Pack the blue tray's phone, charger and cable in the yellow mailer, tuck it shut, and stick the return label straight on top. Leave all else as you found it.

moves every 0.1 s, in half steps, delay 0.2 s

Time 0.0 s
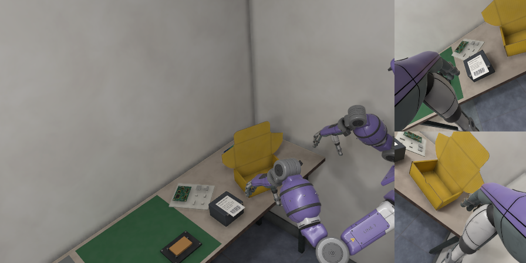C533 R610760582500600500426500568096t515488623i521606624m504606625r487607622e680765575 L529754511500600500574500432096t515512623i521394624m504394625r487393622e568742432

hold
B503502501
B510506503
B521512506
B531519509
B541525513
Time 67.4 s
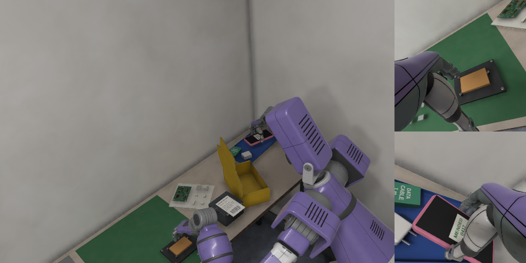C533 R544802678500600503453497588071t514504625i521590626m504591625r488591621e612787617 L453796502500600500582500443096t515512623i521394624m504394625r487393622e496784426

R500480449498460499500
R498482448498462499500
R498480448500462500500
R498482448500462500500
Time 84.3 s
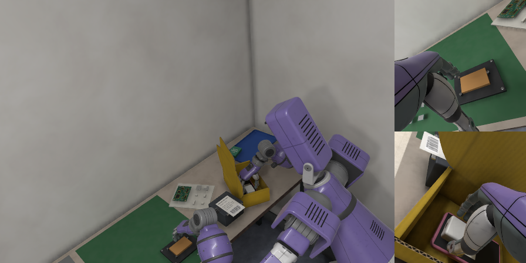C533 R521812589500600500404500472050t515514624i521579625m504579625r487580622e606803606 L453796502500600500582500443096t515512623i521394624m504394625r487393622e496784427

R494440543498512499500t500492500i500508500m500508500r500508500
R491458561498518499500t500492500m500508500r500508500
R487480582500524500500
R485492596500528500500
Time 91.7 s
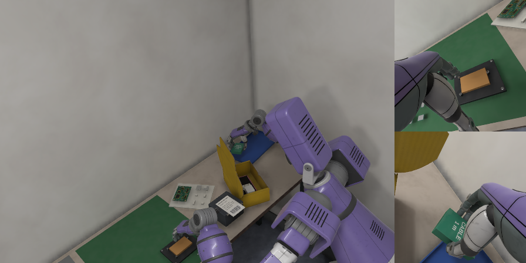C533 R514797651493600503404492525051t515512624i521579625m504577625r487574621e598787616 L453796502500600500582500443096t515512623i521394624m504394625r487393622e496784427

R506486396497460495500
R503500396498460493500
R498514405498462493500t499513499i500495500m500495499r501500500
R496520419497468495500
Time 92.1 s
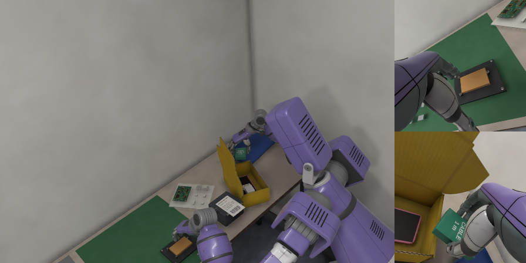C533 R516792633496600501400496501051t515512624i521579625m504577625r487574621e599787616 L453796502500600500582500443096t515512623i521394624m504394625r487393622e496784427

R496518441497478497500
R497514460498486499500
R499508480498492499500
hold
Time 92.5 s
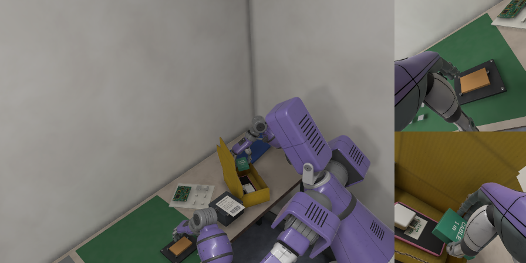C533 R516795615500600500403500477051t515512624i521579625m504577625r488575621e597790614 L453796502500600500582500443096t515512623i521394624m504394625r487393622e496784427

hold
hold
R498510499t501512499
R500522497500500503500
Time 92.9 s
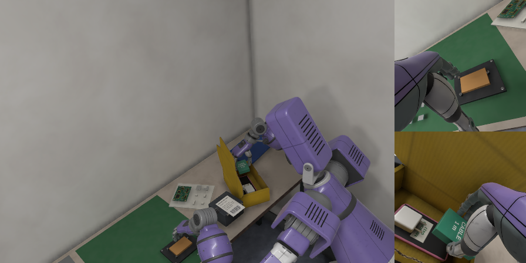C533 R516796611500600499404500472051t515512624i521579625m504577625r488575621e597791613 L453796502500600500582500443096t515512623i521394624m504394625r487393622e496784427

R500542494499500507500
R500556497498500511500
R500564497497500513500
R501562498497500513500
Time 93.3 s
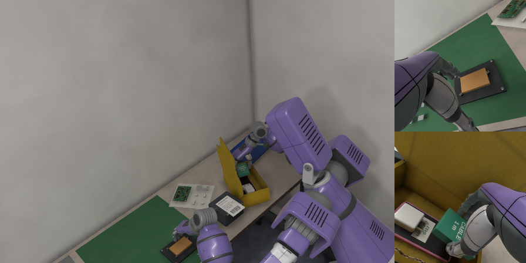C533 R516802611497600499404497472051t515512624i521579626m504577625r488575621e599794612 L453796502500600500582500443096t515512623i521394624m504394625r487393622e496784427

R501550498496500510500
R502536501
R500520500500500503500
R500512500t501509499i499496499m500496499
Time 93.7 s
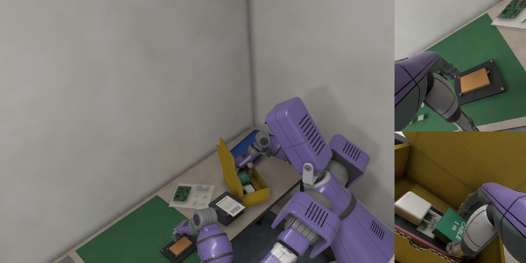C533 R516813610489599496405489472051t515512624i521579626m504577625r488575621e607801608 L453796502500600500582500443096t515512623i521394624m504394625r487393622e496784427

Rt500503500i500499500m500499500
Rt500499500i500501500m500501500r500501500
Rt500499500i500501500r500502500
Rt500498500i500502500m500502500r500503500
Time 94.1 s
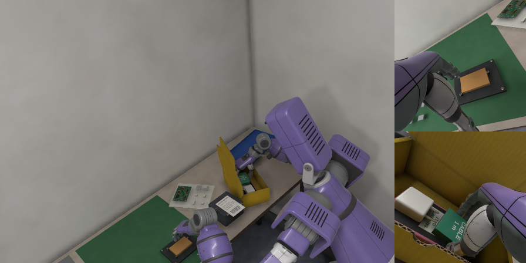C533 R515815610488599497405488472054t516511624i521580625m504578626r488575621e608802607 L453796502500600500582500443096t515512623i521394624m504394625r487393622e496784427

Rt500498500i500502500m500503500r500503500
Rt500496500i500504500m500506500r500506500
Rt499498500r500508500
Rt499500500
hold
Rt500501500
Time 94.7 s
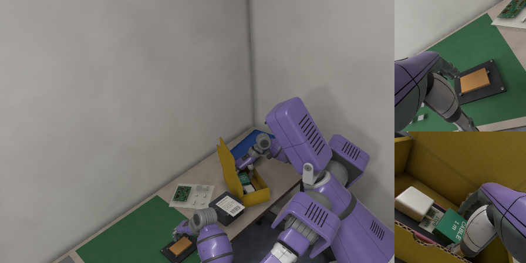C533 R516816610488599497405488472062t516508624i521584625m504583626r488582621e608802607 L453796502500600500582500443096t515512623i521394624m504394625r487393622e496784427

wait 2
R498492499t500498500i500502500m500502500r499502500
R500480500t500501500i499500500m500501500r499500500
R500462500t500501500i500499500
R500448503500498500500t500503500i500497500m500497500r500497500
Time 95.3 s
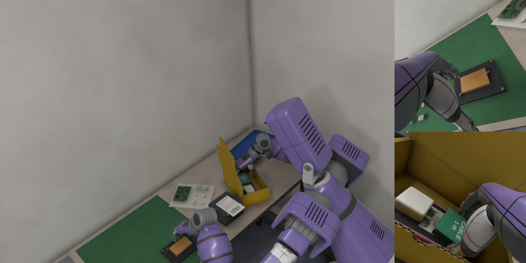C533 R515815610488599497405488472062t515508624i521585625m504585626r488585621e608802607 L453796502500600500582500443096t515512623i521394624m504394625r487393622e496784427

R499434510500492500500t500508500i500492500m500491500r500492500
R497432519499488502500t500512500i500488500m500488500r500488500
R496438523499484502500t500511500i500489500m500489500r500489500
R496452526499480502500t500504500i500498500m500499500r500494500
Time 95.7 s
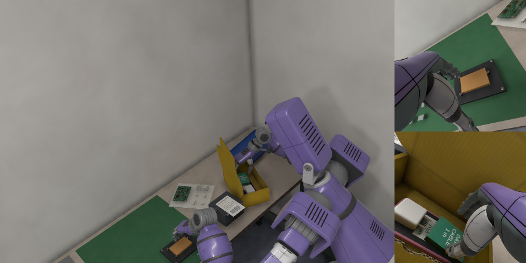C533 R515807611488599497405488471059t515510624i521584625m504584626r487584621e605798610 L453796502500600500582500443096t515512623i521394624m504394625r487393622e496784427

R496468523499482502500t500499500i500498500m500498500r500499500
R497482516499488502500t500499500r500499500
R499494507500494500500t500503499i500496499m500496499
R500498503t500502500i500498500m500498500
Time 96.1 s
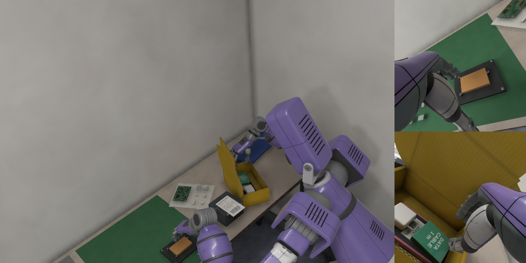C533 R515795616488599494410486459040t515520624i521574625m504575626r487573621e599791614 L453796502500600500582500443096t515512623i521394624m504394625r487393622e496784427

Rt500502500m500499500
Rt500505500i500497500m500498500
Rt500501500i500499500m500499500 B500500499
Ri500501500m500501500 B498503493
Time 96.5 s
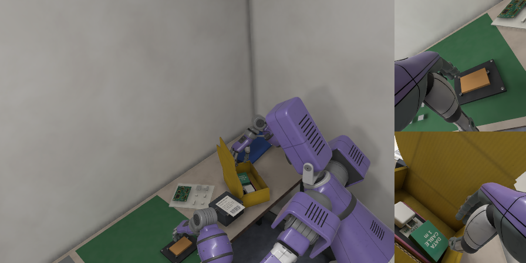C533 R514794617488599494411486456035t515521624i521571625m504571625r487572621e598790614 L453796502500600500582500443096t515512623i521394624m504394625r487393622e496784427

Rm500501500 B494507480
B489513465
B485519451
B483523440
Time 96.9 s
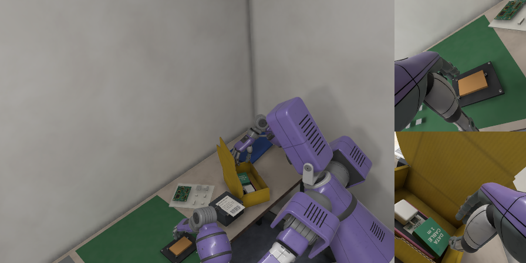C533 R519794618488599494410486460034t515522624i521571625m504571625r487572621e601790612 L454796505500600500580500440096t515512623i521394624m504394625r487393622e494784427

B481527431
B479529425
B478530422
B479529423
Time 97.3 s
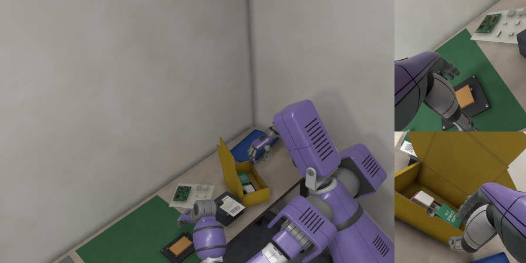C533 R542794618487599496404486476034t515522624i521571625m504571625r487572621e620790600 L458796518500600500568500427096t515512623i521394624m504394625r487393622e485784434

R499500502 B480528427
B481526432
B484522443
B488517455
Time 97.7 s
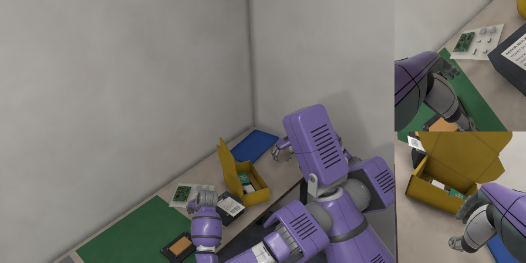C533 R569794612486599499401486497034t515522624i521571625m504571625r487572621e642790578 L465796533500600500551500414096t515512623i521394624m504394625r487393622e474784445

B492511470
B496505485
hold
hold
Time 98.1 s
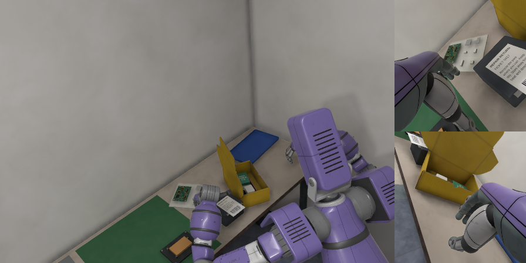C533 R582794607486599501401486508034t515522624i521571625m504571625r487572621e652790562 L470796540500600500541500409096t515512623i521394624m504394625r487393622e468784454

hold
hold
hold
R489500501500498500500
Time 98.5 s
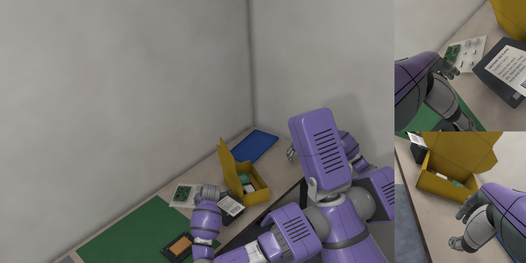C533 R583794607486599501401486509034t515522624i521571625m504571625r487572621e653790561 L471796540500600500541500409096t515512623i521394624m504394625r487393622e468784454

R476500503500494497500
R455500506501490496500
R435500507501488496500
R418500508501484496500
R406500510501480493500
